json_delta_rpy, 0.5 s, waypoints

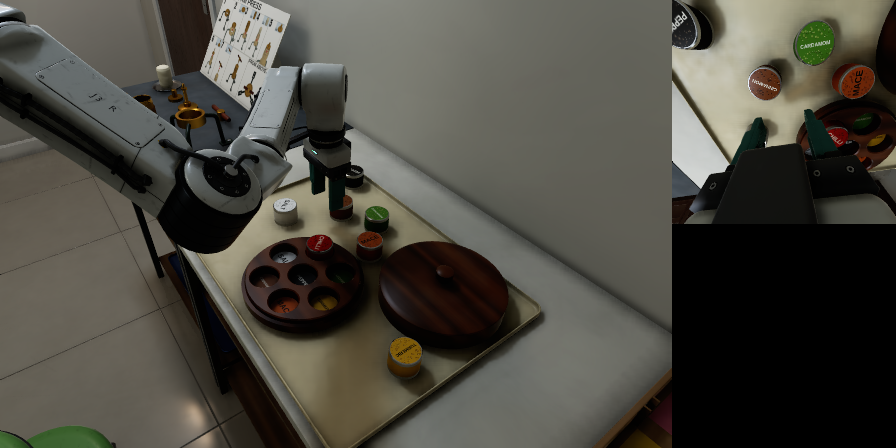R 806 -37 938, 0 0 -100, 0 -100 0, 56. Base. Camera 419 -668 1469, 42 65 -63, 84 -54 0

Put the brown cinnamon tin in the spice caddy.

{"arm": {"position": {"x": 46.6, "y": 19.4, "z": -11.4}, "rotation": {"roll": 0.0, "pitch": -0.1, "yaw": 0.0}, "grip": 0.67}}
